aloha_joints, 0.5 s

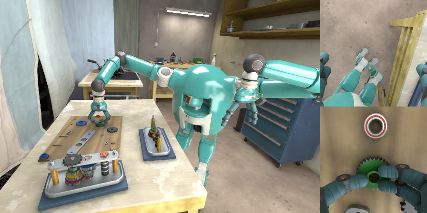R joints 82 111 -78 108 101 -63 -111, 404 -498 19, 1 0 -100, -60 80 -1, 13, tips 0 -16 129, 12 14 130, -12 13 130. L joints 114 89 -57 131 -63 99 26, 358 231 218, 0 0 -100, 69 -73 0, 126, tips 0 75 145, 12 -74 147, -12 -74 147. Torso joints 390. Base. Camera 1079 185 503, -85 -38 -36, -43 90 7
[1.986, 1.553, -0.995, 2.288, -1.097, 1.732, 0.455, 1.00, 0.000, 0.075, 0.145, 0.012, -0.074, 0.147, -0.012, -0.074, 0.147, 1.425, 1.933, -1.365, 1.880, 1.761, -1.105, -1.932, 0.10, 0.000, -0.016, 0.129, 0.012, 0.014, 0.130, -0.012, 0.013, 0.130, 0.390, 0.000, 0.000, 0.000]

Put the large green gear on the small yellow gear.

[1.986, 1.554, -0.996, 2.288, -1.097, 1.732, 0.454, 1.00, 0.000, 0.075, 0.145, 0.012, -0.074, 0.147, -0.012, -0.074, 0.147, 1.478, 1.960, -1.284, 1.970, 1.773, -1.216, -1.839, 0.00, 0.000, -0.007, 0.124, 0.012, 0.005, 0.126, -0.012, 0.006, 0.127, 0.390, 0.000, 0.000, 0.000]
